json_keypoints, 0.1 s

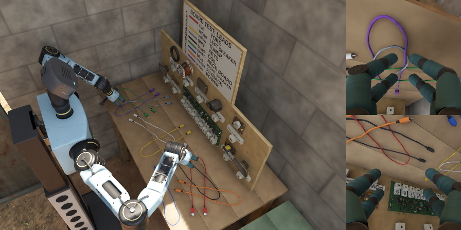R 474 -272 196, 40 23 -89, -50 86 0, 66, tips 18 -41 131, 19 41 131, -19 41 131, -19 -41 131. L 360 360 58, 38 12 -92, -31 95 0, 17, tips 19 16 131, 19 -16 131, -19 -17 131, -19 17 131. Base. Camera 85 -881 1318, 31 59 -75, 88 -47 0
{"right": {"points": [425.4, -299.8, 302.6, 495.2, -308.7, 196.3, 452.0, -234.7, 196.4], "thumb": [18.4, -41.1, 131.4], "index": [18.6, 40.7, 131.0], "middle": [-18.6, 40.5, 130.9], "ring": [-18.6, -40.5, 130.9]}, "left": {"points": [314.6, 345.8, 167.9, 354.1, 377.7, 57.7, 365.5, 342.9, 57.7], "thumb": [18.6, 16.4, 130.9], "index": [18.6, -16.4, 130.8], "middle": [-18.6, -17.0, 131.2], "ring": [-18.6, 16.8, 130.7]}, "base": [0.0, 0.0, 0.000]}

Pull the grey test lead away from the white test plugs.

{"right": {"points": [425.5, -299.7, 302.6, 495.4, -308.7, 196.3, 452.0, -234.3, 196.4], "thumb": [18.4, -40.5, 131.3], "index": [18.6, 40.8, 130.8], "middle": [-18.6, 40.9, 130.9], "ring": [-18.6, -40.9, 130.9]}, "left": {"points": [316.1, 347.2, 164.3, 355.6, 379.0, 54.0, 366.8, 343.7, 54.1], "thumb": [18.6, 17.0, 131.0], "index": [18.6, -17.2, 131.0], "middle": [-18.6, -16.9, 131.3], "ring": [-18.6, 17.6, 130.8]}, "base": [0.0, 0.1, 0.000]}
